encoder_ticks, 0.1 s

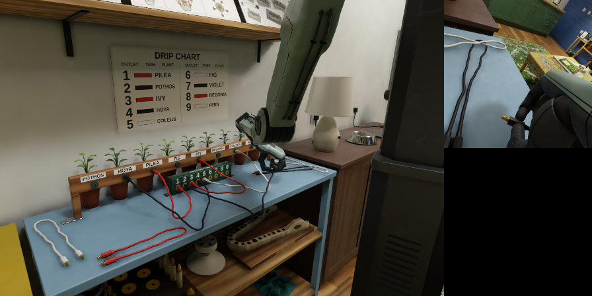R joints 45 25 62 -37 -91 108, 380 -485 821, 6 -10 -99, -86 -50 0, 0, tips 22 42 128, 25 67 131, 8 53 77, -14 51 69. Torso joints 744. Base. Camera -109 573 1263, 56 -78 -28, -81 -59 1
2560,2330,2749,1623,1014,3274,0,22,42,128,25,67,131,8,53,77,-14,51,69,744,0,0,2048

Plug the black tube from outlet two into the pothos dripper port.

2537,2276,2888,1618,987,3197,0,24,59,119,28,51,121,8,53,76,-14,51,67,744,0,0,2048
